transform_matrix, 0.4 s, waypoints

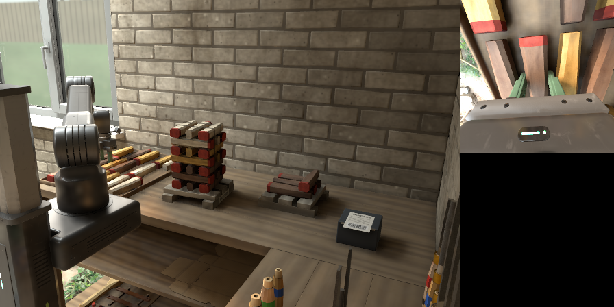R 625 488 26, 0 0 -100, 2 -100 0, 39. Base. Camera -689 -893 625, 84 45 -29, 48 -88 1
matrix: 1.000 0.019 0.000 0.625 0.019 -1.000 -0.001 0.488 0.000 0.001 -1.000 0.026; gripper: 0.039
base: 0.000 0.000 0.000

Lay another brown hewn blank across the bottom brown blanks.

matrix: 1.000 0.019 0.002 0.625 0.019 -1.000 0.000 0.480 0.002 0.000 -1.000 0.090; gripper: 0.026
